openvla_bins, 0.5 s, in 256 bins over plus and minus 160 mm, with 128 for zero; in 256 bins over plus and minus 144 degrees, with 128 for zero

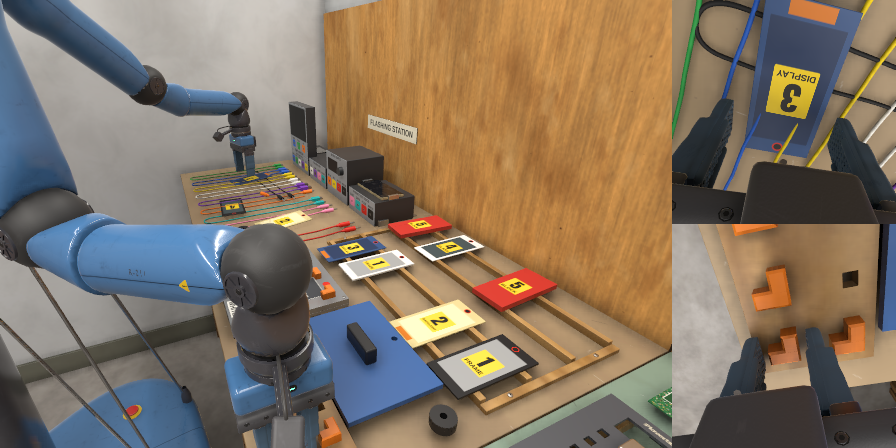R -52 240 414, 3 91 42, 91 -19 36, 35. L -319 -189 1342, 2 91 41, 61 32 -73, 78. Base. Camera 405, -2 -91 -42

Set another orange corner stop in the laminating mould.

128 128 128 128 128 128 33 128 128 128 128 128 128 212 128 128 128
